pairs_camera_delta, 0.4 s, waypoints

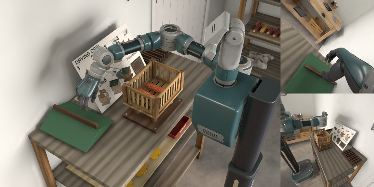R -223 45 1487, -14 66 74, -53 58 -62, 40, tips 15 19 124, 24 74 125, 7 74 125, -10 40 66, -22 39 60. Base. Camera 2063, -2 -73 -68

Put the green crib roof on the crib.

position x=-81 y=+21 z=+89 rotation rx=+3.6 ry=-4.9 rz=+3.6 grip=+1 thumb thumb_x=+0 thumb_y=+0 thumb_z=+1 index index_x=+0 index_y=+0 index_z=+0 middle middle_x=+0 middle_y=+0 middle_z=+0 ring ring_x=+0 ring_y=+0 ring_z=-1 little little_x=+0 little_y=+0 little_z=+0 | base forward=+0 left=+0 turn_left=+0.0
